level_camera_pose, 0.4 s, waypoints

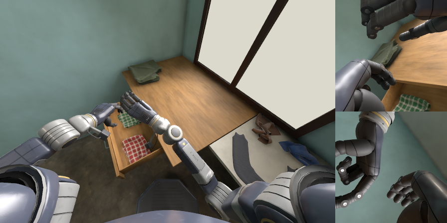R -167 367 340, -54 13 83, -57 -78 -25, 47, tips 15 16 124, 21 78 125, 4 78 125, -13 78 122, -27 80 110. L -242 445 310, 9 94 33, -24 34 -91, 52, tips 15 -13 124, 23 -80 125, 6 -80 126, -10 -40 66, -22 -39 60. Base. Head 0 52. Camera 1408, 0 79 62, 100 0 0
R458592335446513583443422475047t500500500i500500500m500500500r500500500l500500500 L439611327509594533476534409052t500500500i500500500m500500500r500500500l500500500 B500500500 E500500

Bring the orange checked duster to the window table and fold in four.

R471588339451531582487405528047t500501500l500499500 L439611327509594533476534409053l501500500
